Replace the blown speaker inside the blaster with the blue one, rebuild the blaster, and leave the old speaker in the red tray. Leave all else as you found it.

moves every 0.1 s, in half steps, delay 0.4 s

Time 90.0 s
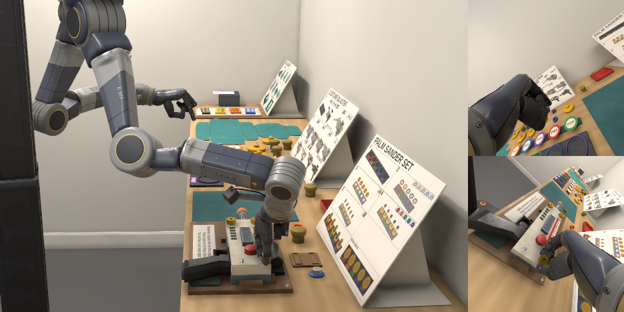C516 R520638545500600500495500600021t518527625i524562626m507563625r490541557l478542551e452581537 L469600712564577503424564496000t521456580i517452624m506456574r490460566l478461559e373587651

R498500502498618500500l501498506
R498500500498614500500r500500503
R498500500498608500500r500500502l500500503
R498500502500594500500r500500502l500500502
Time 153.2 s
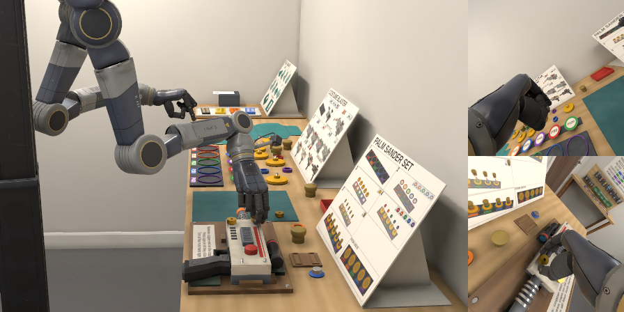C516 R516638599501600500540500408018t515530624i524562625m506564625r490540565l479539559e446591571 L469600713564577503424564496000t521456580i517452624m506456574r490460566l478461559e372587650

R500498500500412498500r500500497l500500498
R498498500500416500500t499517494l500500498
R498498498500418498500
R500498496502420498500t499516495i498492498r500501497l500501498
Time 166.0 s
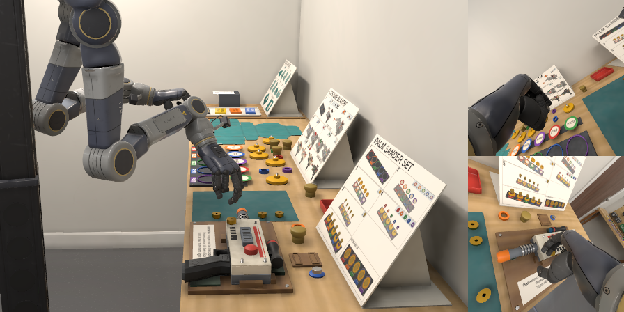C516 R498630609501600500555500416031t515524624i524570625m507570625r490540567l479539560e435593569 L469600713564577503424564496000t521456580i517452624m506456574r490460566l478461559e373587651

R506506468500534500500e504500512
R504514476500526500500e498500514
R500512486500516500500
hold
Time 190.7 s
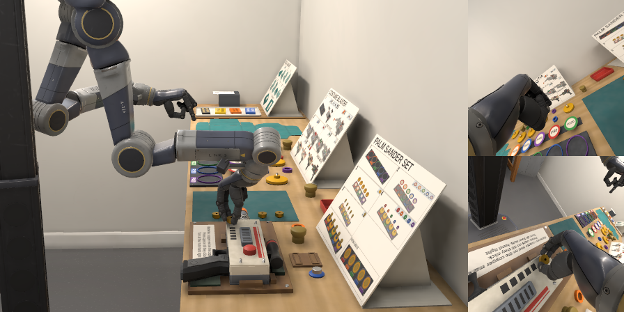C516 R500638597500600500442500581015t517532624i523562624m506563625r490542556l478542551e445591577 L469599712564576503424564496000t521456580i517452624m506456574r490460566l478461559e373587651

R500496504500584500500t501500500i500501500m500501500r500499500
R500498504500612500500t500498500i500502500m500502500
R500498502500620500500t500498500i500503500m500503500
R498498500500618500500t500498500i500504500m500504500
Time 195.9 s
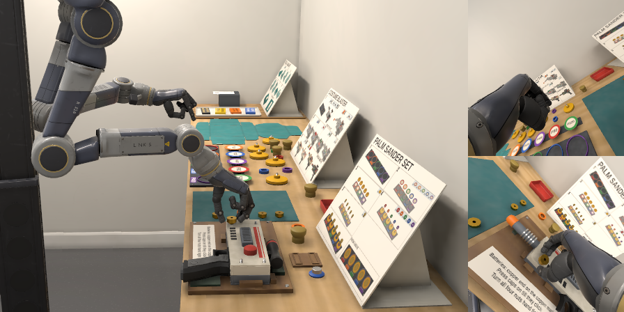C516 R500638598499600500600501508030t515524625i524570626m506569625r490541565l478539558e402588565 L469599712564576503424564496000t521456580i517452624m506456574r490460566l478461559e373587651

R500500498500606500500
R500500496498616500500t500506500i500494500m500495500
R500500496498618502500t500502499i500499499m500499499
R498498498498582502500t500506498i499497499m500497499r500500499l500500499
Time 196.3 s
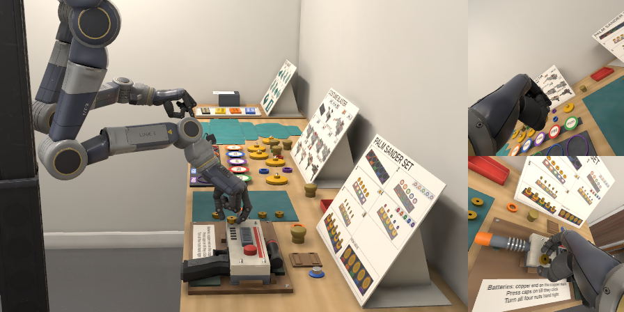C516 R500638598500600501582501443026t515527625i524568626m506567625r490541566l479539559e411591567 L469599712564576503424564496000t521456580i517452624m506456574r490460566l478461559e373587651

R498496500500492502500t502514496i499494498m500495498r500500497l500500497
R496498500502414504500t502519494i499492498m500492497
R494498498500384502500m500492496r500500497
R496498496500386500500t501517494i499491497m500490496r500500497l501501498
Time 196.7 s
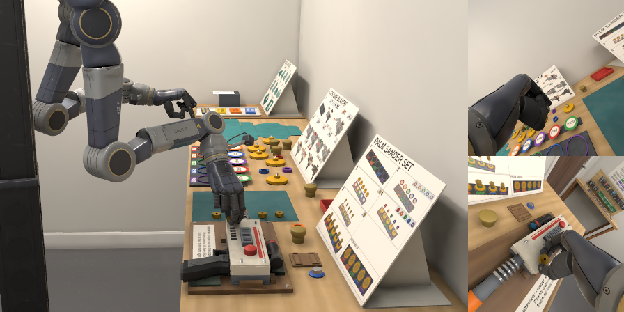C516 R501638598501600499529499404020t515530624i524564625m506565625r490541566l479539560e436593570 L469600713564577503424564496000t521456580i517452624m506456574r490460566l478461559e373587651

R498498498500396500500t500517494l501501498
R500498498500406498500r500500497l501501498e434482486
R502498498500412498500i498492498r500500497l500500498
R502498498500418498500
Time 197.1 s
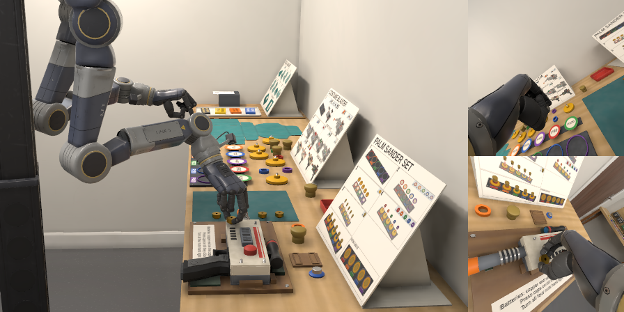C516 R500638598498600500590502457016t517533624i524562625m507565625r490541562l479540556e413592567 L468599712564576503424565496000t521456580i517452624m506456574r490460566l478461559e372586650

R500498496502422498500i498493498r500501497l500500498
R500498496502420498500
R502498498500418500500
R502498498500418500500t499518494m499491497r500501499l500501499
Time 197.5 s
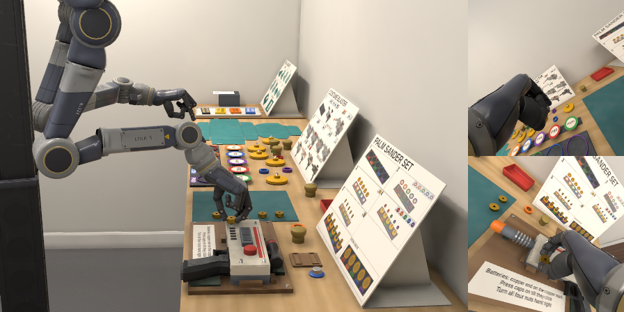C516 R500638598499600499599502513015t516532624i524561625m507564624r490541559l479540554e403589565 L469600712564576503424564496000t521456580i517452624m506456574r490460566l478461559e373587651

R502498498502410500500
R502498500502400500500
R504498500502392500500r499501499l500501499
R504498502502384502500
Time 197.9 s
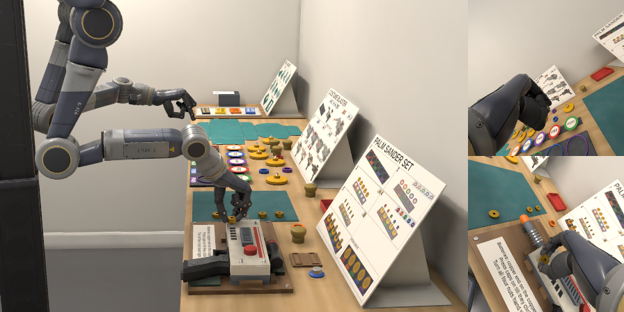C516 R500638598499600499568501573016t516532624i523562625m506564625r490542557l478541552e408590566 L469599712564576503424564496000t521456580i517452624m506456574r490460566l478461559e373587651

R504498502502380502500
R504498504500380502500t498518494m500493497
R502496504500408502500
R502496504500454502500t496517494
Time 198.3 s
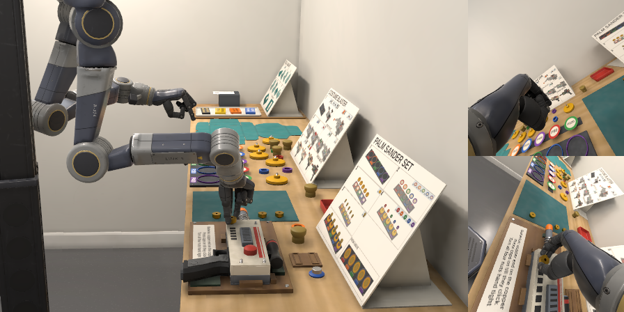C516 R500638597500600499503501600016t517532624i523561625m506563625r490543556l478542551e428593573 L468599712564576503424565496000t521456580i517452624m506456574r490460566l478461559e373587651

hold
hold
R500500504500550500500t497513496i499495499m500495498
R500500504500600500500t499504499i500498500m500498500
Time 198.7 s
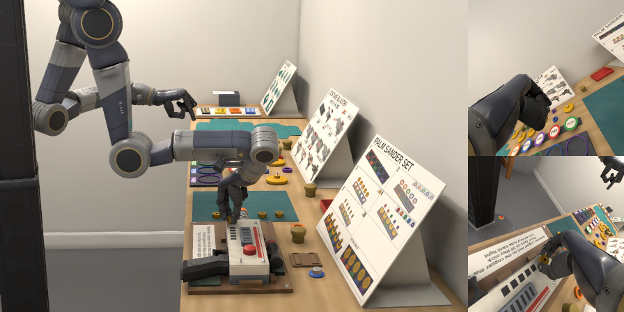C516 R500637597500600500442500581016t517532624i523562625m506563625r490543556l478542551e445591577 L469600712564577503424564496000t521456580i517452624m506456574r490460566l478461559e373587651

R500500504500618498500t501499500i500501500m500501500
R502500502500620498500t502498500i500503500m500502500
R500500500500620500500t502497500i500504500m500503500
R498500498502616500500t501497500i500504500m500504500
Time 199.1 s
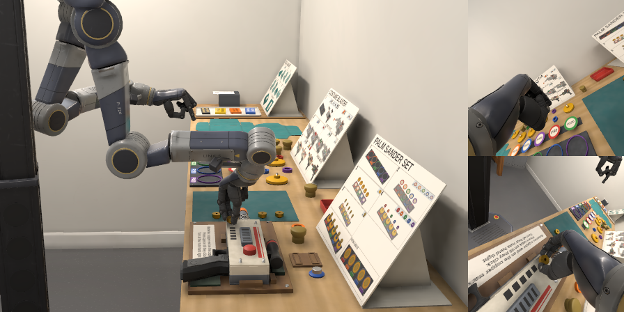C516 R500638597500600499474501597017t515531624i524561625m506564625r490543556l478542551e436593575 L469599712564576503424564496000t521456580i517452624m506456574r490460566l478461559e373587651

R496498500502610498500t500495500i500505500r500500503l501498502e408478482
R496498500500604498500t499496500m500503500r500499504l501497504e424478514
R498498502500598498500r500498507l500499504e444482538
R498498504502592498500t499499500r500499504l500499503e460486554
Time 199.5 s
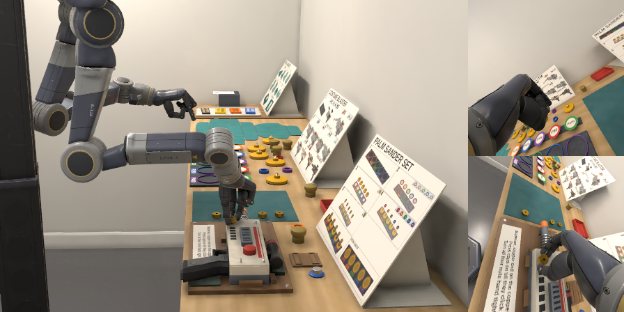C516 R501638598499600499558502582024t517527624i524565625m506567625r490543556l478542551e413592567 L469600713564577503424564496000t521456580i517452624m506456574r490460566l478461559e373587651

R500498504502588498500t499503500i500499500m500499500r500499506l501500505e476488556
R500498502500584500500t499506500i500496500m500495500
R500500500500584500500
R500500498498582498500t500505500i500496500m500495500l500500501
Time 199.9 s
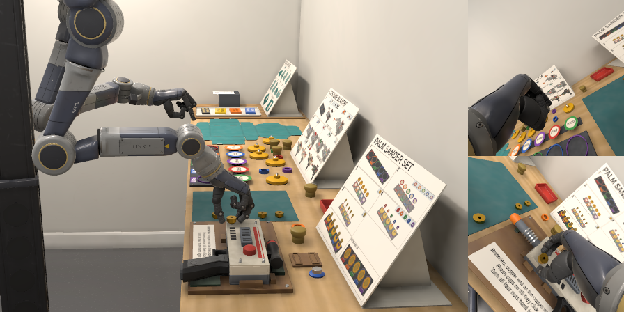C516 R500638598499600500599501513031t516524624i524569625m506570625r490541562l478540555e400588574 L469600712564576503424564496000t521456580i517452624m506456574r490460566l478461559e373587651

R500498496498556498500t500503500i500496500m500501500e532512502
R500498496500530498500t500504499i500499500m500498499
R500498498500528500500t501511497i499496499m500495498r500500497l500500498
R500500500500538500500t502517494i499494498m500492497l501500497
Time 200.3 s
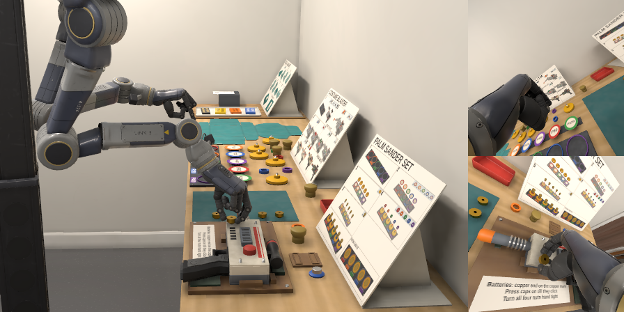C516 R500638598499600500591501460021t515529624i524566625m506565625r490540566l479539559e403589579 L469600713564576503424564496000t521456580i517452624m506456574r490460566l478461559e373587651

R500500500500544500500t503517494m500493497
R500500498502546500500t503517494i499493498m499492497r500500497l501501497
R500502496502550502500t503518495i499492498m499490497e638508410
R498500494500558502500r500500497l500500498
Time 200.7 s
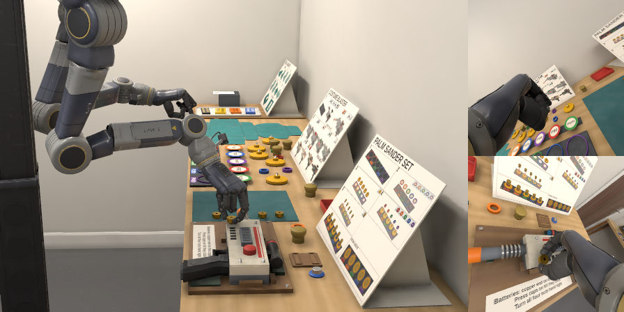C516 R500638598500600500575500434017t514531624i524563625m506564625r490540564l479539557e410591577 L469599713564576503424564496000t521456580i517452624m506456574r490460566l478461559e373587651

R500498496500566502500r500500497l500500498
R500498498500566502500
R498498500500518502500i499495498m500493497r500501497l500501498
R496500500502458504500t503517494i499496498m500494497l500501498
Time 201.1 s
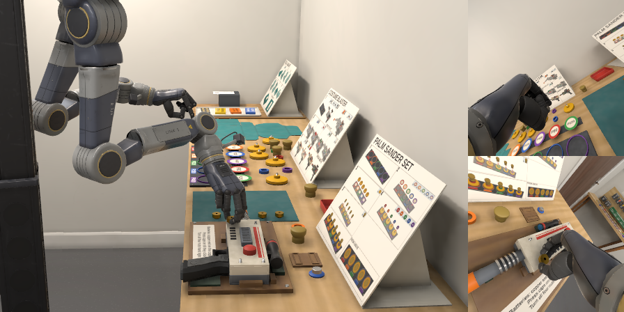C516 R500638598501600500548499412016t515531624i524562625m506563625r490540561l479540555e436592563 L469599713564576503424564496000t521456580i517452624m506456574r490460566l478461559e373587651

R496502498502426502500t502513496i499497499m500495498r500501498e372518518
R498500500502424500500t501515496i499495499m500494498r500501498l500501499e334510562
R500498502500430500500t500518494i499493498m500493498
R500500500498432498500t500518494m500492497r500501499
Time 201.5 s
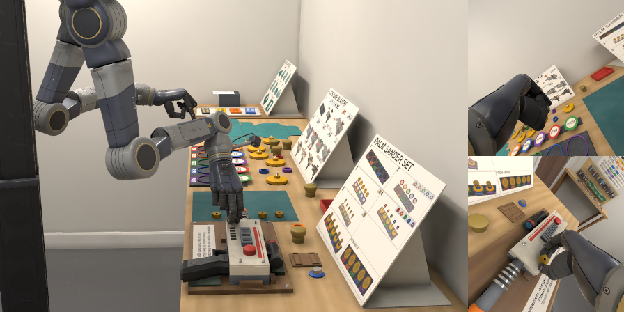C516 R501638598500600500538500407017t515531624i524562625m506563625r490541558l478541552e441592562 L469600713564577503424564496000t521456580i517452624m506456574r490460566l478461559e372587650

R500500500500430498500t500519493i499490497m500490496r500502499
R498500500500422498500t500519494
R498500498500416498500
R498500498500416498500t501518494i499493498
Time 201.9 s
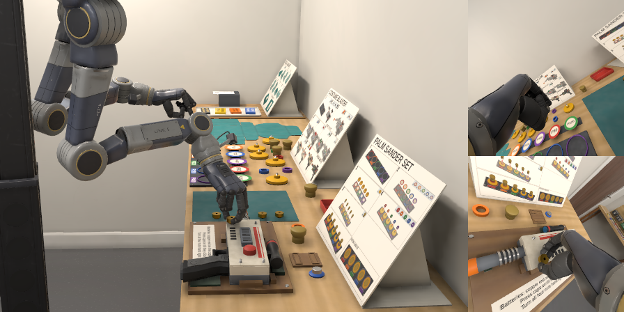C516 R500638598499600500580501440017t515532624i524563625m506563625r490542556l478542551e410591576 L468599712564576503424564496000t521456580i517452624m506456574r490460566l478461559e373587651

R498500498500418500500
R500500498500418500500t501516495i499494499m500491497
R500500498500416500500i499494498m500492497
R500500500500414500500t501515495i499495498
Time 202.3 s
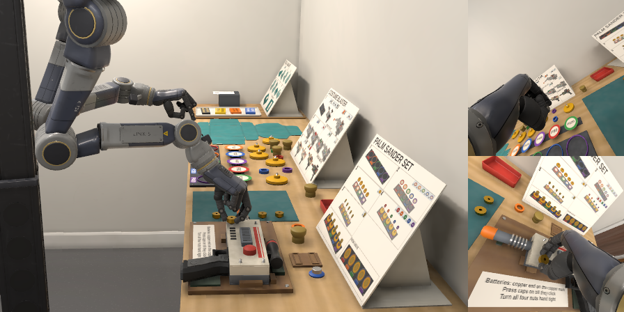C516 R500638598499600500600501504016t514531624i524562625m506563625r490543556l478542551e399587577 L469599712564576503424564496000t521456580i517452624m506456574r490460566l478461559e373587651

R500500500500410500500t500512497i499496499m499494498
R500500500502400500500i499497499
R500500502502388502500t501515496i499495499m499493498
R500498502500380502500t501514496
